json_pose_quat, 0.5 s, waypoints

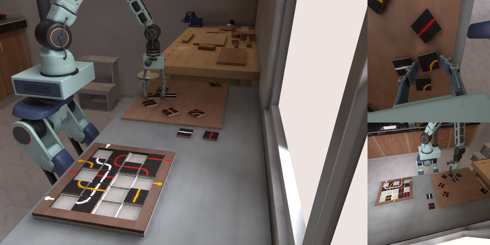R 363 231 38, -1 0 -100, -97 -26 1, 70. Base. Camera 761 -1087 573, -17 88 -45, 98 19 2
{"arm": {"position": [0.363, 0.231, 0.038], "rotation": [0.002, 0.793, -0.609, -0.003], "gripper": 0.070}, "base": [0.000, 0.000, 0.000]}

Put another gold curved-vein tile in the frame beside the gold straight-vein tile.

{"arm": {"position": [0.363, 0.231, 0.039], "gripper": 0.048}}
